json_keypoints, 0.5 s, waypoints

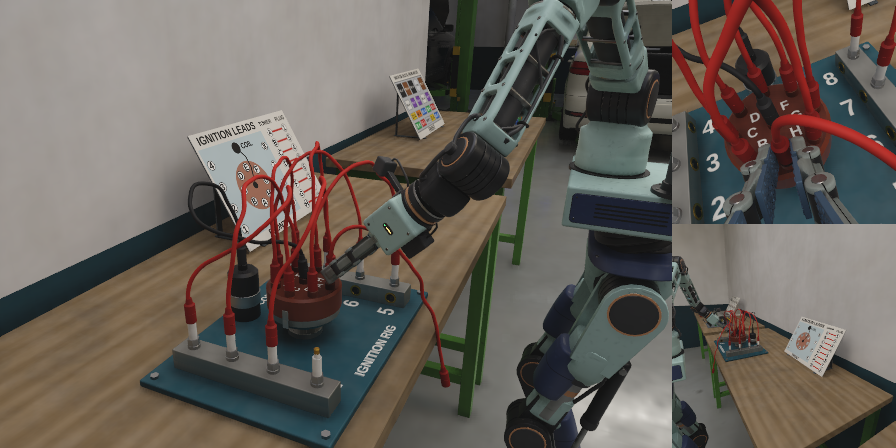R 408 499 963, 71 -9 -69, -14 -99 -1, 15. Base. Camera 92 1185 1328, 39 -85 -36, -91 -42 0
{"arm": {"points": [322.7, 510.4, 1046.4, 410.7, 516.1, 963.2, 405.8, 481.9, 962.9]}, "base": [0.0, 0.0, 0.000]}

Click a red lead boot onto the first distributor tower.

{"arm": {"points": [323.5, 510.1, 1038.9, 409.5, 512.1, 954.2, 405.6, 484.9, 954.0]}, "base": [-0.3, -0.2, 0.000]}
